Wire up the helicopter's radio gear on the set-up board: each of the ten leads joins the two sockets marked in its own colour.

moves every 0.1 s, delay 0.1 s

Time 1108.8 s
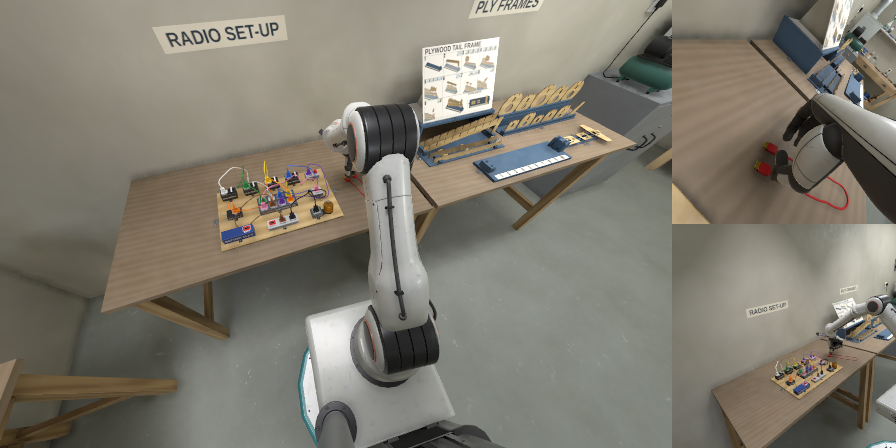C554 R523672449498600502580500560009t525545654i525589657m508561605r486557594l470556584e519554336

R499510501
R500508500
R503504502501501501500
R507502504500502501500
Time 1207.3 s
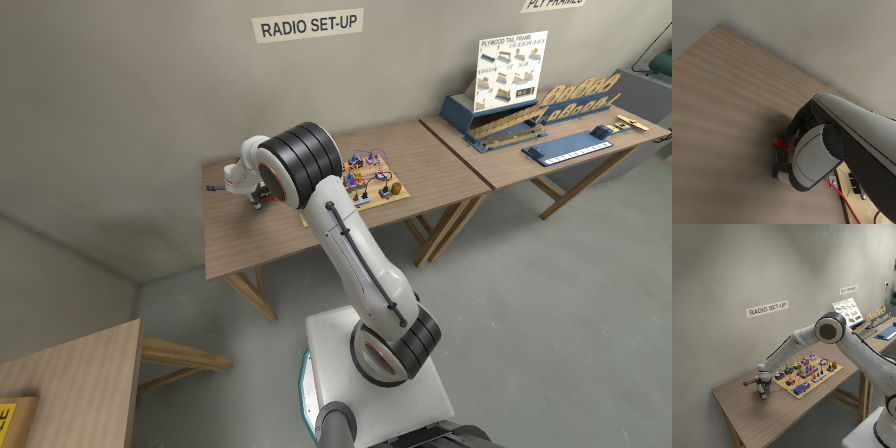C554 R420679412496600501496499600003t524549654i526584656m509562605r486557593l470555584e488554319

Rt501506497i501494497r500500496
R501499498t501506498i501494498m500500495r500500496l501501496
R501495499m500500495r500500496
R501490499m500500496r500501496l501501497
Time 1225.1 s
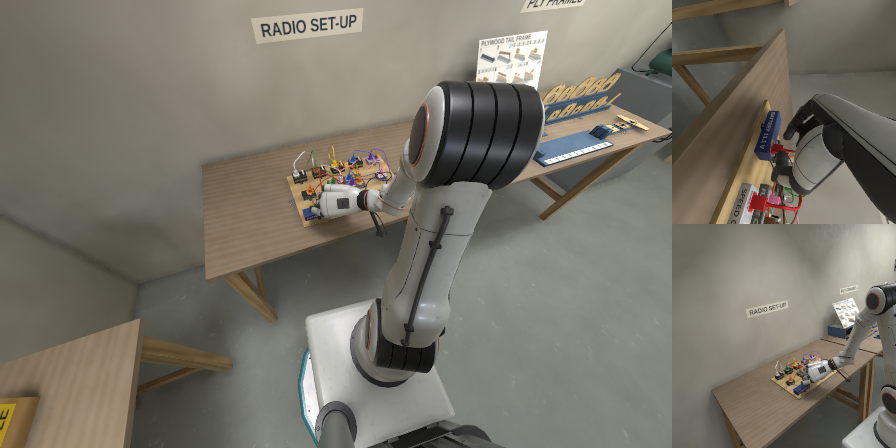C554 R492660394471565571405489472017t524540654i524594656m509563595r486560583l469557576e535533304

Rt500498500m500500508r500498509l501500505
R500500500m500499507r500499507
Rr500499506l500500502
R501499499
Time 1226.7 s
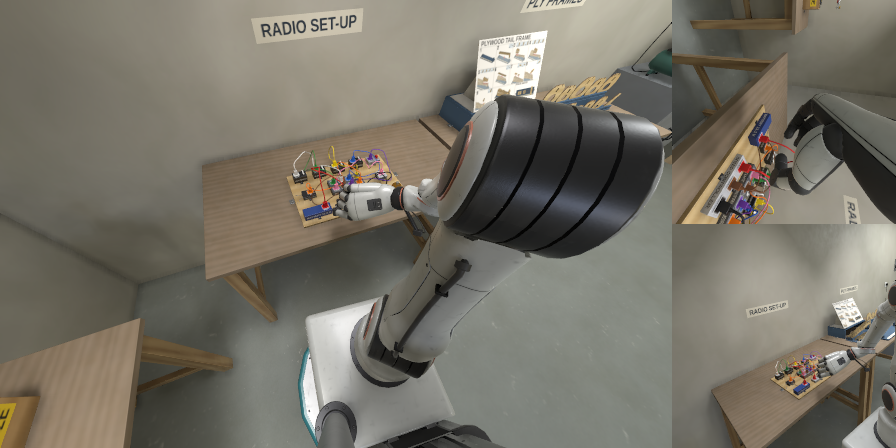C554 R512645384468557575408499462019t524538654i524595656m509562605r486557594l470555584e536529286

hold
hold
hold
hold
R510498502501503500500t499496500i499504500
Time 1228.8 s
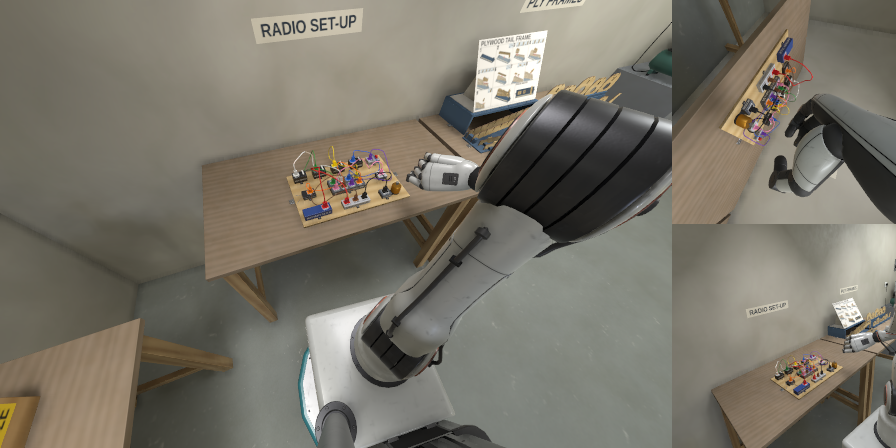C554 R584630407510545589401512505025t524535654i523599656m509562605r486557594l470555584e550532293

R519495506502503498500
R509497503
hold
R499499499
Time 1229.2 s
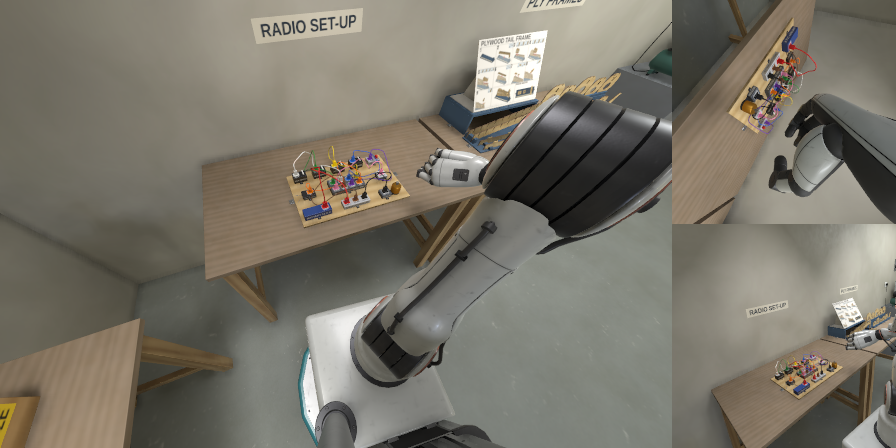C554 R589628409512544589401513507025t524535654i523599656m509562605r486557594l470555584e551533294

hold
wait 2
R499500500
R498500500
hold
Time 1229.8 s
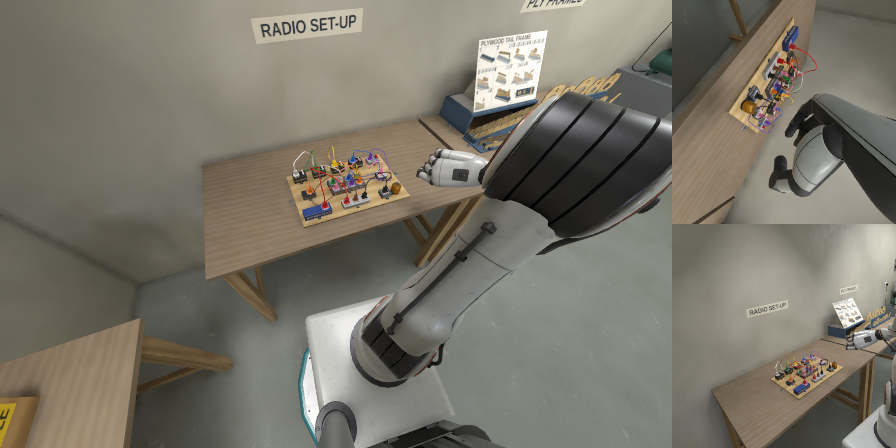C554 R589629409513544589401513508025t524535654i523599656m509562605r486557594l470555584e551533294

hold
hold
hold
hold
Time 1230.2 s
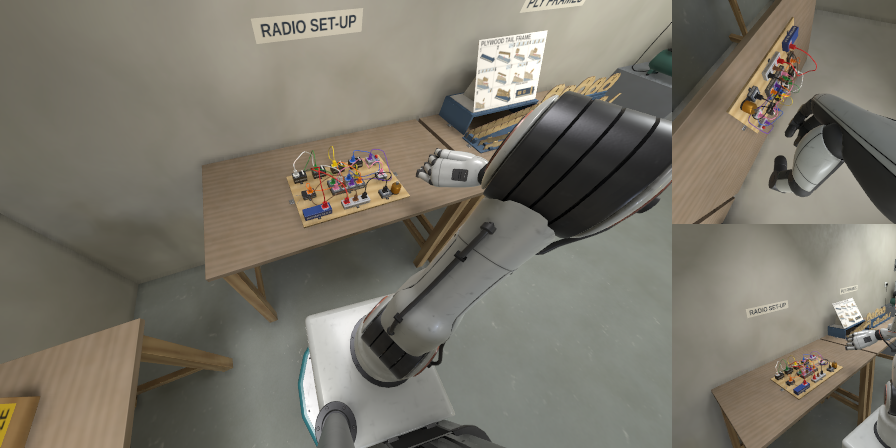C554 R589629409513544589401513508025t524535654i523599656m509562605r486557594l470555584e551533294

hold
hold
hold
hold
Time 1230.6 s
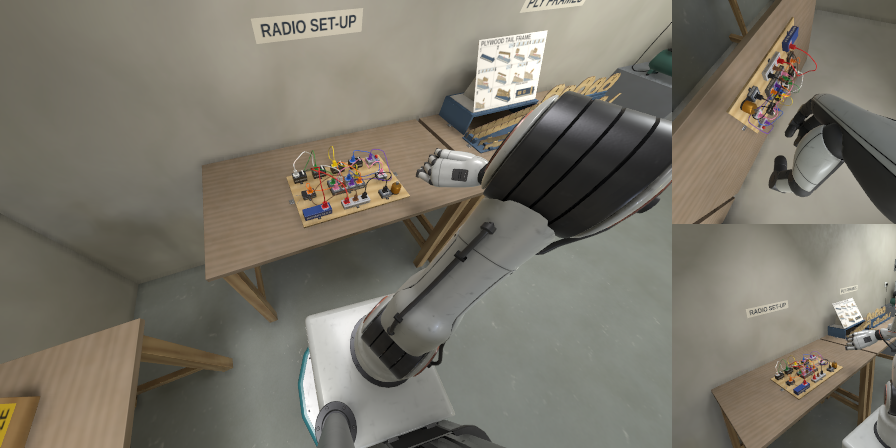C554 R589629409513544589401513508025t524535654i523599656m509562605r486557594l470555584e551533294

done
